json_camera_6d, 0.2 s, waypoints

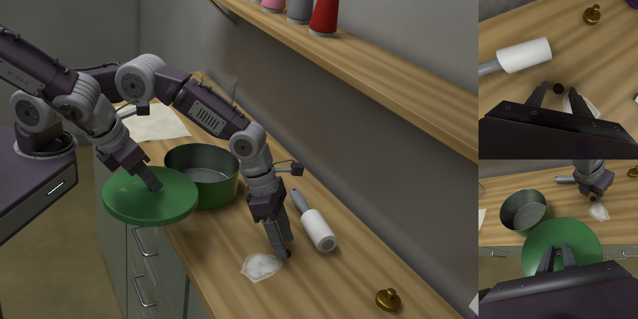R -182 46 990, 35 57 74, 61 47 -64, 20. L 101 191 1068, 32 88 36, -31 45 -84, 52. Camera 718, 11 -86 -51
{"right": {"position": [-0.182, 0.046, 0.990], "rotation": [0.715, -0.674, 0.188, 0.608, 0.466, -0.643], "gripper": 0.020}, "left": {"position": [0.101, 0.191, 1.068], "rotation": [0.895, -0.157, -0.418, -0.311, 0.453, -0.835], "gripper": 0.052}}

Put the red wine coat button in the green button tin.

{"right": {"position": [-0.182, 0.046, 0.990], "rotation": [0.715, -0.674, 0.188, 0.608, 0.466, -0.642], "gripper": 0.001}, "left": {"position": [0.104, 0.192, 1.069], "rotation": [0.893, -0.160, -0.420, -0.312, 0.453, -0.835], "gripper": 0.052}}
